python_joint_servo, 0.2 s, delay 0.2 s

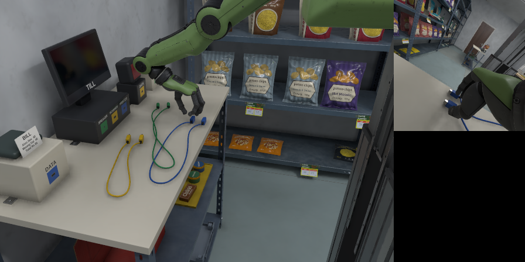R joints 44 17 18 -110 168, 403 -365 45, -19 -5 -98, -98 8 19, 31, tips 20 19 125, 21 65 125, 4 65 125, -12 48 117. Torso joints 840. Base. Camera 206 633 539, 15 -86 -49, -98 -18 0
arm.servo_j([0.760, 0.295, 0.318, -1.915, 2.940])
arm.gripper.move(0.031)
arm.move_thumb(0.020, 0.019, 0.125)
arm.move_index(0.021, 0.065, 0.125)
arm.move_middle(0.004, 0.065, 0.125)
arm.move_ring(-0.012, 0.048, 0.117)
torso.move(0.840)
base.move(0.000, 0.000, 0.000)

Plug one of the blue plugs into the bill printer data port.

arm.servo_j([0.536, 0.320, 0.723, -1.973, 2.851])
arm.move_middle(0.004, 0.064, 0.125)
